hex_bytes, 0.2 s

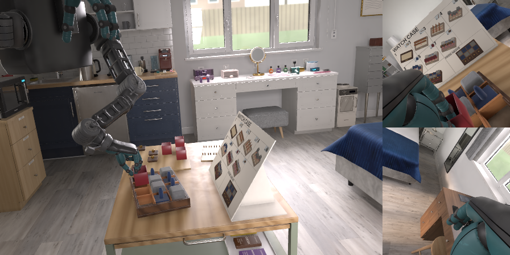R -192 -17 624, 0 100 0, 91 0 -41, 96, tips 15 -12 123, 21 106 124, 4 106 125, -13 107 122. L -242 457 1060, 16 98 13, -95 19 -23, 0, tips 15 -39 125, 24 -52 126, 6 -53 125, -10 -43 56. Base. Camera 590, -2 28 96, 100 7 0

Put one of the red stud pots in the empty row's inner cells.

80080080080080080000080080080080080080080080080080080080083A82A86380B7FA7E8FF3800800800800800800800800800800800800800800800
